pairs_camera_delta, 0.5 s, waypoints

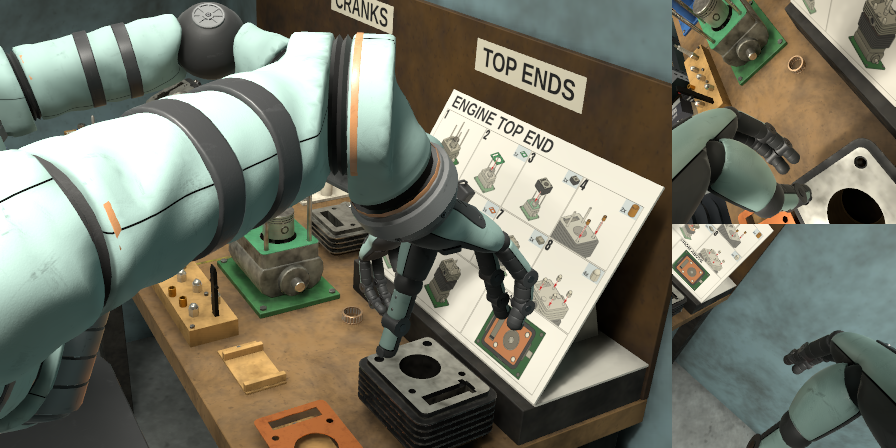R 79 71 578, -2 90 44, 89 -19 42, 81, tips 13 -10 103, 18 89 104, 3 90 105. L 72 102 1052, 21 97 14, 57 -1 -82, 19, tips 12 -24 105, 20 -55 105, 6 -55 105. Base. Camera 1477, 2 -90 -44

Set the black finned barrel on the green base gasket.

R: position x=+0 y=+0 z=+0 | L: position x=+9 y=+17 z=+4 rotation rx=+0.2 ry=+5.7 rz=+2.8 grip=+12 thumb thumb_x=+0 thumb_y=+7 thumb_z=+0 index index_x=+0 index_y=-7 index_z=+0 middle middle_x=+0 middle_y=-7 middle_z=+0 | base forward=+0 left=+0 turn_left=+0.0
